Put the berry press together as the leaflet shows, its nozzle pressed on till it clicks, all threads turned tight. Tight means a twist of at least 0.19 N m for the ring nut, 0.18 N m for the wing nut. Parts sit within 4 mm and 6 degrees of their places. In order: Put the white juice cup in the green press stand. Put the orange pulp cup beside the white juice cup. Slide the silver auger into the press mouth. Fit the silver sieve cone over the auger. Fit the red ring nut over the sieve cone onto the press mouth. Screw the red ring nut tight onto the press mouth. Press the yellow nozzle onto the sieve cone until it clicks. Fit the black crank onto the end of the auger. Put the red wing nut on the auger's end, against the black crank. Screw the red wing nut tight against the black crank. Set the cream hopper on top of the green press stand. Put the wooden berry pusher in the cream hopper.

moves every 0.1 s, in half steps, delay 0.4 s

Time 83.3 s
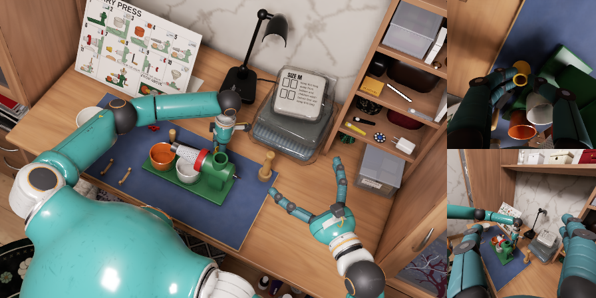C557 R562731381462507592590479538126t500425646i512574647m488574647e591795296 L525838471502600495505495400014t500517644i512486646m488485647e450783457

L471438491479506442500t500467481i500526487m500529486
L468438486481508442500
L464440479483508443500e413552484
L463442473483508441500t500468481m500529485
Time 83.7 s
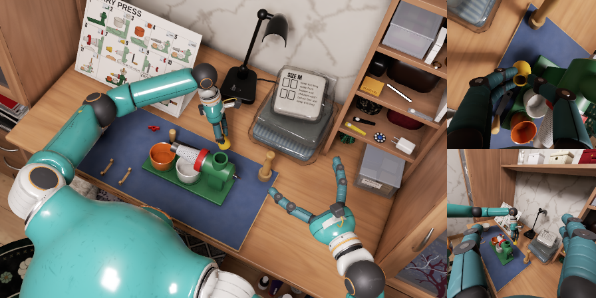C557 R562731382462507592590479538126t500425646i512574647m488574647e591795296 L524823472537590476496476403014t500517644i512486646m488485647e431789461

L462448462483508441500
L462456452485506441500
L466472443486504445500
L473486438487504452500
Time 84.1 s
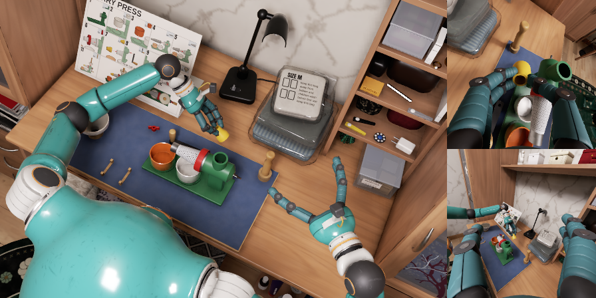C557 R562732382462507592590480538126t500425646i512574647m488574647e591795296 L517809468568563463478469407014t500516644i512486646m488485647e413800457

L483494451490502463500
L490498465493502476500
L496500483496502489500
L499502494
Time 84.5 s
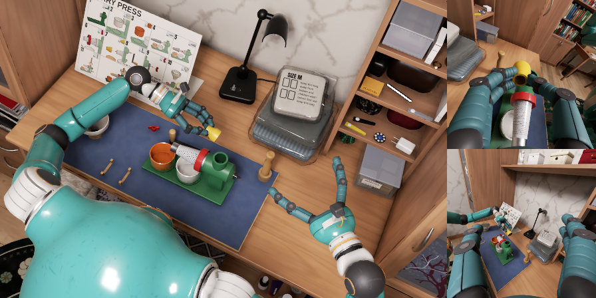C557 R561731382462507592590479538126t500425646i512574647m488574647e591795296 L510800457585526455462472412014t500516644i512486646m488485647e402817445

hold
hold
hold
hold
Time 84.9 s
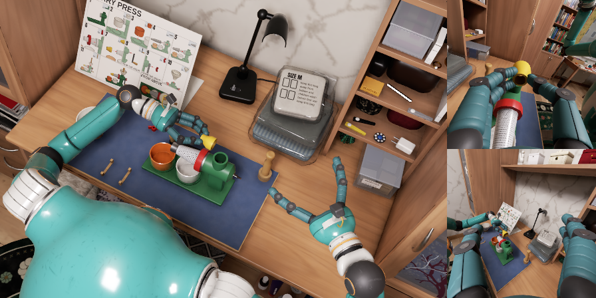C557 R561731382462507592590479538126t500425646i512574647m488574647e591795296 L508799451588511454457475413014t500516644i512486646m488485647e400823439

L500502498
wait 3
B500501500
B500506500
B500512500
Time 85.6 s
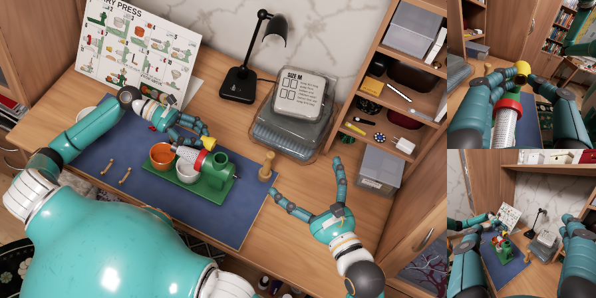C557 R561731382462507592590479538126t500425646i512574647m488574647e591795296 L508799450588511453457475413014t500516644i512486646m488485647e400823439

B500519499
L497500503 B500525499
B500530499
B500533499
B500534499
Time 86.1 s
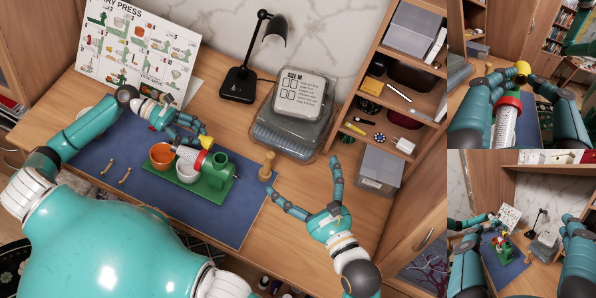C557 R558732383462507592590480538126t500425646i512574647m488574647e587795298 L504799452588511453457475413014t500516644i512486646m488485647e396823441

B501535499
B501534498
B500532498
B500529499
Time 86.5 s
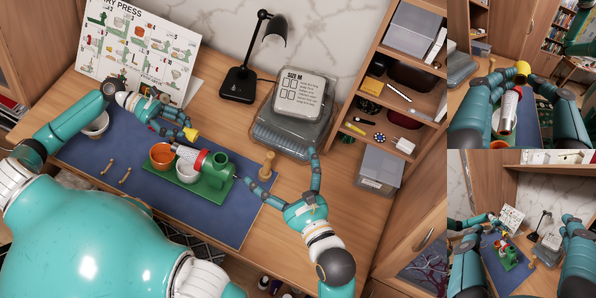C557 R545731389463507593590479538126t500425646i512574647m488574647e575795304 L492799458587511453457475414014t500516644i512486646m488485647e385823447

B500525500
B500519499
B500513499
hold
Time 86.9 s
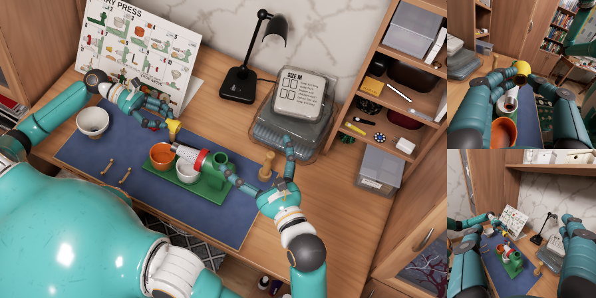C557 R533731396463507593590479537126t500425646i512574647m488574647e562795310 L480799465587511452456475414014t500516644i512486646m488485647e373823454

hold
hold
hold
hold
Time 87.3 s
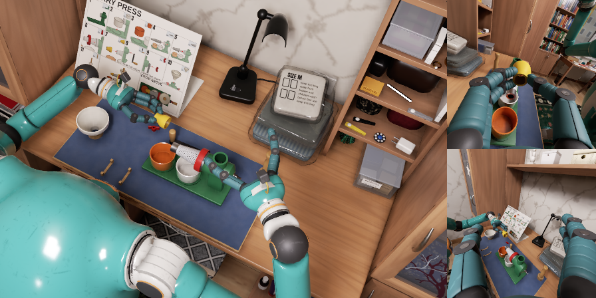C557 R527731398463507593590479537126t500425646i512574647m488574647e557795313 L475799468587511452456475414014t500516644i512486646m488485647e368823457

R500510508498500501500t500501500i500499500m500499500 L495516503
R505522514494500501500t500510500i500490500m500490500 L493536503
R507536522489500502500t500512500i500488500m500488500 L491562504
R507546530487500503500t500511500i500489500m500489500 L488580506
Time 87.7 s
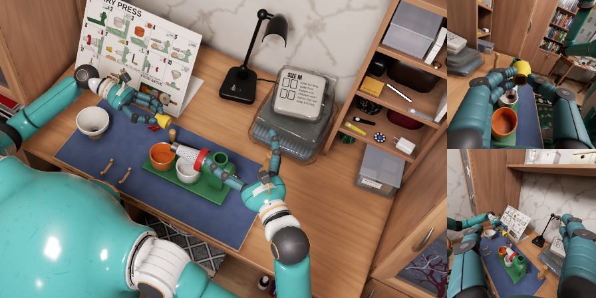C557 R528731398463507593590479537126t500425646i512574647m488574647e557795312 L476799467587511452456475414014t500516644i512486646m488485647e368823457

R507558539485500505500t500508499i500490499m500490499 L495588503500498500500
R509568541483500504500t500506500i500489500m500489500 L503582497
R510574543481500502500t500506500i500489500m500489500 L508562494500498500500
R508574545479502501500t500506500i500488500m500488500 L508540494
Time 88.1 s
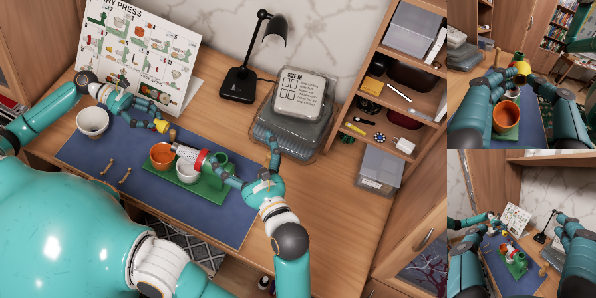C557 R529739403463513592591484539109t500436646i512562647m488562647e556796312 L474811468587511452456474414014t500516644i512486646m488485647e366827452

R504574544479502503500t500507500i500489500m500489500 L505520497500500500500
R500576543479502501500t500508500i500489500m500489500
R501578541479504501500t500508500i500495500m500495500
R499578539480504499500t500509500i500496500m500496500
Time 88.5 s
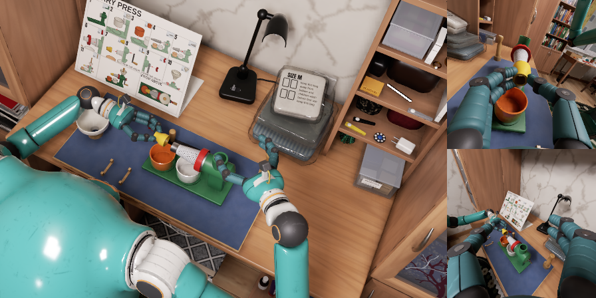C557 R531754412463524590591491540089t500444646i512550647m488550647e556796311 L475825467588511453457474413014t500516644i512486646m488485647e367831447

R495578538480504499500t500509500
R496578536480506497500t500501500i500496500m500496500
R494578534481506495500t500513498i500486498m500486498
R491578531481506495500t500502500i500498500m500498500
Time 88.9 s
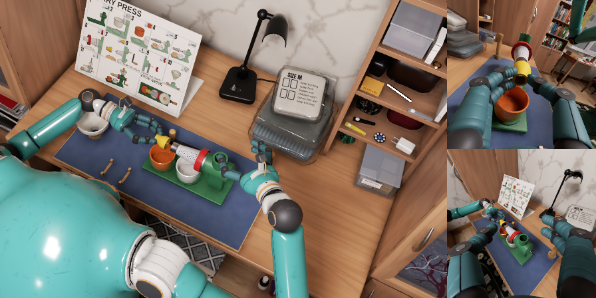C557 R531771421464537586592499539071t500453646i512541647m488541647e557793310 L475826467588511453457474413014t500516644i512486646m488485647e368831446

R488578526479506493500t500515498i500492499m500492499
R487576522481506492500t500497501i500507501m500507501
R486566515483504492500t500497500
R485554511487502493500
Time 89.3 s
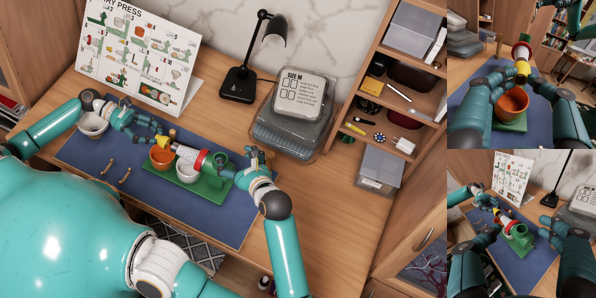C557 R530788428468550580593502536052t500463645i512532646m488532646e560787313 L475826467588511453457475413014t500516644i512486646m488485647e368831447

R488540506491502494500
R493526504493502496500
R498512501
hold
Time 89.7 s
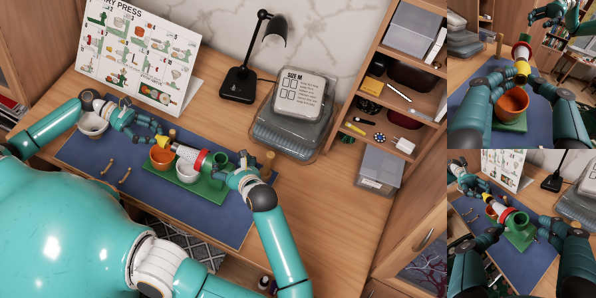C557 R527803432474561574595501532060t500461645i512538647m488538647e563782318 L475826467588511453457475413014t500516644i512486646m488485647e368831447

hold
R500500500
R500502502 Lt500469482m500530484
R495512513 L505502497499496498500
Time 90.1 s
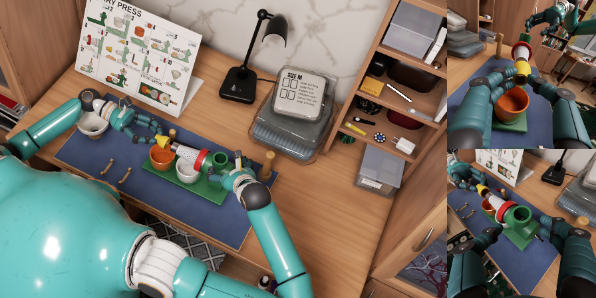C557 R526806433476564573595500532061t500460645i512539647m488539647e564782320 L475826467588511453457475413014t500516644i512486646m488485647e368831447

R492522527 L510504492497494495500
R490528535 L512506491497494495500
R490528535500500498500t500504500i500496500m500496500 L512504493499494496500
R489524528t500512500i500488500m500488500 L510502492
R492518519t500512500 L510500494
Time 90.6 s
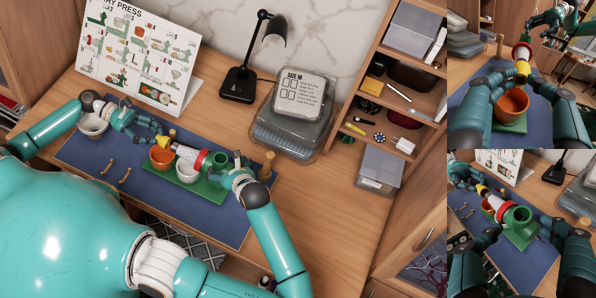C557 R526809435476564573595500532061t500460645i512539647m488539647e565784324 L476826467589509455458474413014t500516644i512486646m488485647e368833445

Rt500512500i500487499m500487499 L510500494
R500502502t500512500i500488499m500488499 L510500494
Rt500508498i500493498m500492498 L510500494
Rt500522491i500483494m500483494 L510500494
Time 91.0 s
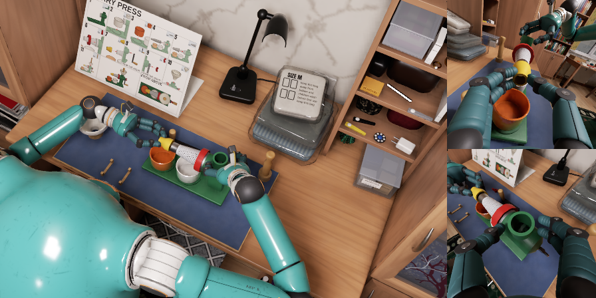C557 R524814442476564573595500532045t500469645i512531647m488531647e565790331 L478827465590507457460475412014t500516644i512486646m488485647e369834443

Rt500534483i500473489m500473489 L512500493
Rt500534483i500472489m500472489 L516500491
Rt500535483i500471489m500469489 L519500490
L519498488
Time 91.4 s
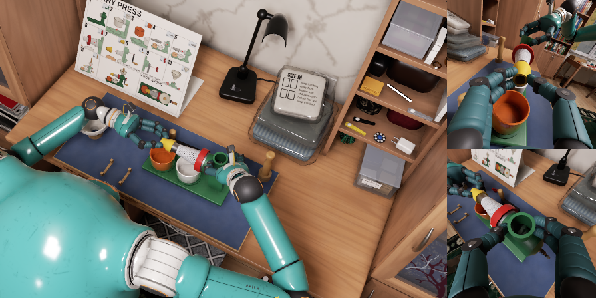C557 R523814442476564573595500532037t500473646i512527647m488527647e565790331 L479827465590507458460475412013t500516644i512486646m488485646e370834443

L519498488
Rm500469488 L522500487
L524500485t500468482m500529486
L527498482
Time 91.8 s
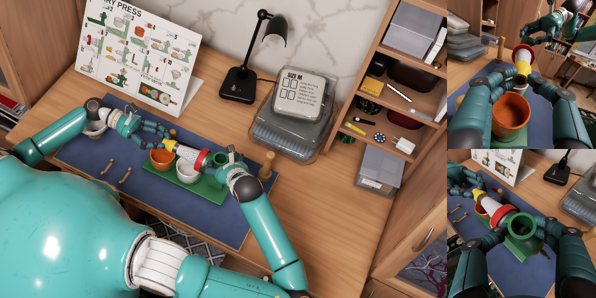C557 R523815442476565573595499532035t500474645i512526646m488527646e564790331 L481827464590507458461475412013t500516644i512486646m488485646e371834443

hold
hold
L520500486
hold
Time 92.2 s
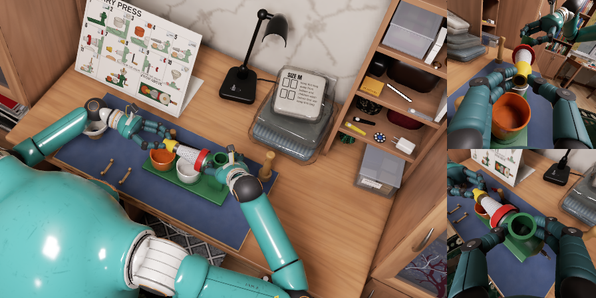C557 R523815442476565572595499532035t500475645i512526646m488527646e564790331 L482827463590507458461475412013t500515644i512485646m488484647e371835443

L517500488
L512500491
L506500493
L499500498
L494500501
L494500501
hold
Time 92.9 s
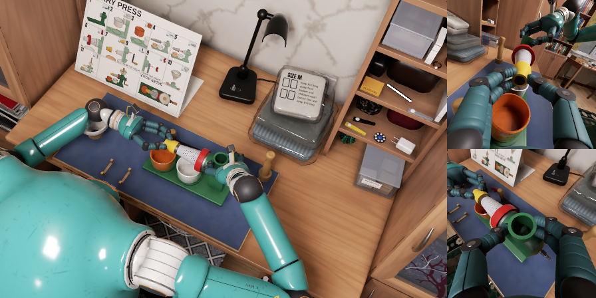C557 R524815442476565573595499532035t500474645i512526646m488527646e565790331 L482827463590507458461475412013t500515644i512485646m488484647e371835442

hold
Rt500519494i500484496m500484496 L500500500t500483492i500514494m500516494
R503498497t500499500i500499500m500499500 L502500500t500501500i500501500m500501500
Rt500498500i500501500m500501500 Lt500501500i500499500m500499500
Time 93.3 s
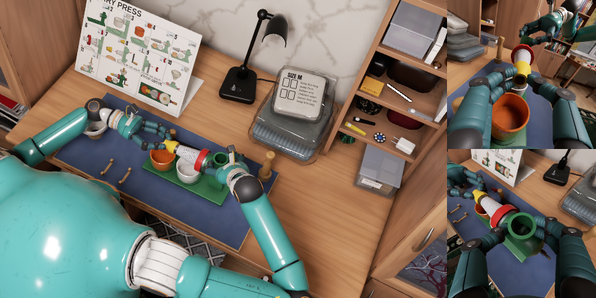C557 R523815442476564573595499532035t500474645i512526646m488527646e565791331 L482827463590507457460475412013t500515644i512485646m488484647e371835442

R500498498t500498500i500503500m500503500 Lt500502500i500497500m500497500
Rt500498500i500504500m500504500 L500500498t500502500i500497500m500496500
R501498496t500493500i500508500m500508500 L498498500t500507500i500492499m500492499
R506486485t500491500i500508500 L482494506t500508501i500491500m500492499
R511472472t500496500i500503500m500502500 L465488517500498502500t500505501i500492500
R511458470502490492500t500494500i500505500m500504500 L449484527503494507500i500497501m500498500
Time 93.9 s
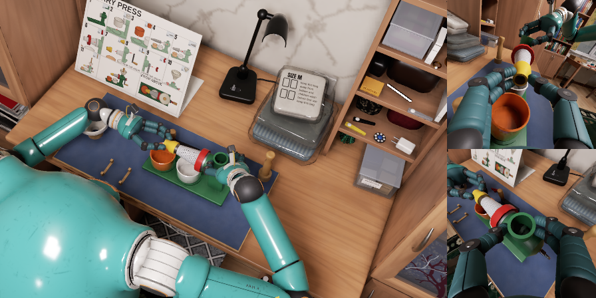C557 R524814442476564573595500532041t500471645i512529647m488530647e565790331 L482827463590507457460475412019t500518644i512483647m488481647e371834443

R509450479505478481500 L437478535507486514500t500501500m500501500
R503444507511458461500 L419472549512478521500i500501500
R498444536517438444500 L404466560516470528500t500501500
R494450554518428439500m500501500 L398464567517466533500
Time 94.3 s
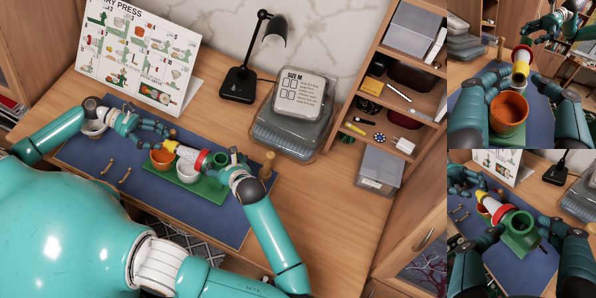C557 R525810438476564573595499532054t500464645i512536647m488535647e565783325 L477825465591508458461474411034t500525645i512474646m488474646e366833443

R492460562516424438500 L398462569517462535500
R488476567515420438500 L398462567515460534500
R488488571515416436500 L399462565515458534500
R484506570515414438500 L404464560515460532500
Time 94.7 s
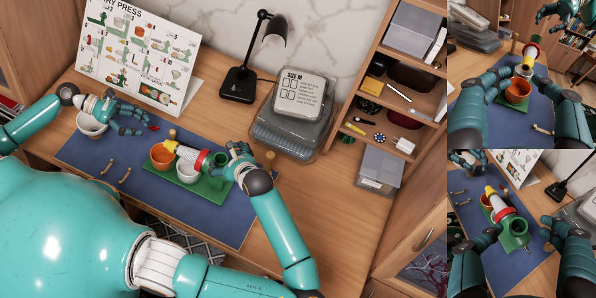C557 R525798441471566569572467561061t500460645i512539647m488538647e569775334 L459819477593528477483479404034t500526645i512475647m488475646e345822446

R482520568514412440500 L412464553514462528500
R482534561514412442500 L435474540510470521500
R479544555511412443500 L457482527507480514500
R478554550510412447500 L478492513503490507500
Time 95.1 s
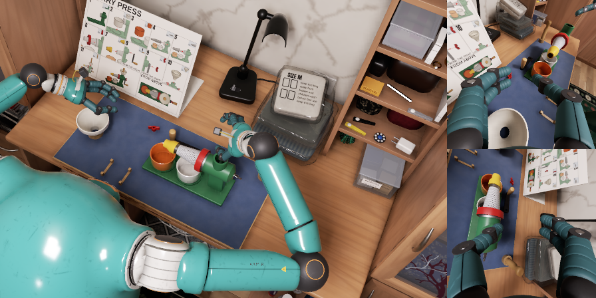C557 R523794455465574557506440580061t500460645i512539647m488538647e568778359 L437812492585552509516490402034t500526645i512475647m488475646e327804447

R477558548509410451500
R477562544507408452500
R476564542505406454500
R473566537504406458500
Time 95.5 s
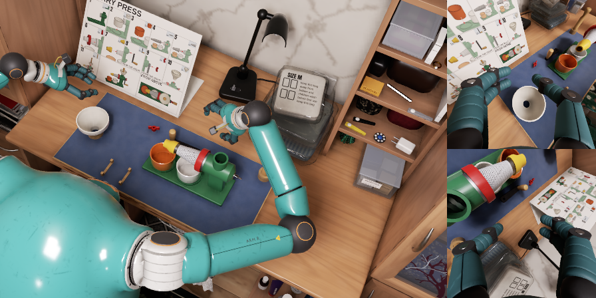C557 R518803467465585541435447554061t500460645i512539647m488538647e562779380 L424807500574561528535501407034t500526645i512475647m488475646e321795446

R471568534501406459500
R469570528498406463500
R466570521496406464500
R468564513493412470500
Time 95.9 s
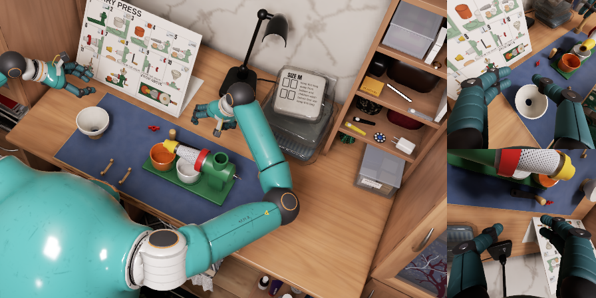C557 R513816476473594523404474494061t500460645i512539647m488538647e553780396 L424807500573562529536500407034t500526645i512475647m488475646e321795446

R470556507490422473500
R479540503492442480500
R485526503495462486500
R494512501497482495500
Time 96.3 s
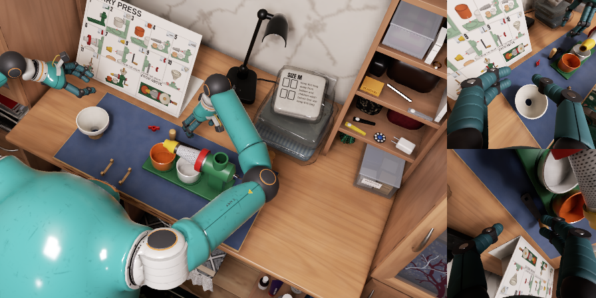C557 R507832481488599508426497433061t500460645i512539647m488538647e541780409 L424807500573562529536500407034t500526645i512475647m488475646e321795446

hold
R500500500
hold
R498504500
